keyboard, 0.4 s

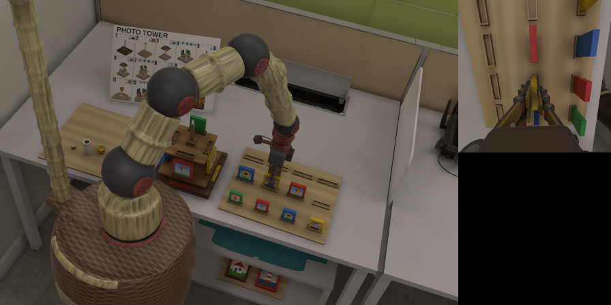R 286 1396 1189, -1 100 0, -33 -1 -94, 11. Base. Camera 1454, 7 73 68, 100 -9 0

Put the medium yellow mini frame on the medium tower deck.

> r6 x11
